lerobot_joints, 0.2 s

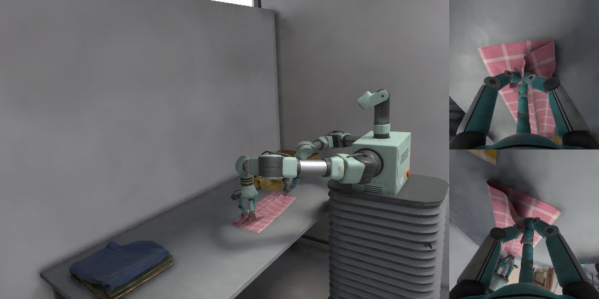R joints 83 32 -88 113 -129 74 75, 504 -15 832, 26 42 -87, -95 25 -16, 0, tips 0 -2 146, 11 0 149, 6 6 142. L joints 107 52 -117 96 -108 90 36, 509 338 831, 0 0 -100, 93 38 0, 1, tips 0 4 146, 8 -8 146, -7 -7 146. Torso joints 253. Base. Camera -325 1475 1492, 62 -75 -24, -78 -62 -8
{"right_j1.pos": 83.2, "right_j2.pos": 32.1, "right_j3.pos": -88.4, "right_j4.pos": 112.8, "right_j5.pos": -129.2, "right_j6.pos": 74.1, "right_j7.pos": 75.2, "right_grip.pos": 0, "right_thumb_x.pos": 0.0, "right_thumb_y.pos": -2.4, "right_thumb_z.pos": 146.1, "right_index_x.pos": 11.2, "right_index_y.pos": 0.4, "right_index_z.pos": 149.0, "right_middle_x.pos": 5.6, "right_middle_y.pos": 6.1, "right_middle_z.pos": 141.9, "left_j1.pos": 106.8, "left_j2.pos": 52.2, "left_j3.pos": -117.1, "left_j4.pos": 96.1, "left_j5.pos": -107.9, "left_j6.pos": 89.8, "left_j7.pos": 36.1, "left_grip.pos": 1, "left_thumb_x.pos": 0.0, "left_thumb_y.pos": 4.5, "left_thumb_z.pos": 146.4, "left_index_x.pos": 8.3, "left_index_y.pos": -7.8, "left_index_z.pos": 145.6, "left_middle_x.pos": -6.6, "left_middle_y.pos": -6.6, "left_middle_z.pos": 145.8, "t1.pos": 253.1, "forward.pos": 0.0, "left.pos": 0.0, "turn_left.pos": 0.0}

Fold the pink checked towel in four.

{"right_j1.pos": 80.4, "right_j2.pos": 34.1, "right_j3.pos": -88.5, "right_j4.pos": 116.7, "right_j5.pos": -135.1, "right_j6.pos": 71.3, "right_j7.pos": 78.4, "right_grip.pos": 39, "right_thumb_x.pos": 0.0, "right_thumb_y.pos": 30.1, "right_thumb_z.pos": 119.5, "right_index_x.pos": -33.9, "right_index_y.pos": -19.3, "right_index_z.pos": 102.9, "right_middle_x.pos": 31.4, "right_middle_y.pos": -18.1, "right_middle_z.pos": 109.0, "left_j1.pos": 105.8, "left_j2.pos": 53.4, "left_j3.pos": -117.1, "left_j4.pos": 98.5, "left_j5.pos": -108.6, "left_j6.pos": 88.5, "left_j7.pos": 37.0, "left_grip.pos": 32, "left_thumb_x.pos": 0.0, "left_thumb_y.pos": -28.3, "left_thumb_z.pos": 120.5, "left_index_x.pos": -27.9, "left_index_y.pos": 15.8, "left_index_z.pos": 108.9, "left_middle_x.pos": 28.7, "left_middle_y.pos": 16.8, "left_middle_z.pos": 108.9, "t1.pos": 253.1, "forward.pos": 0.0, "left.pos": 0.1, "turn_left.pos": 0.0}
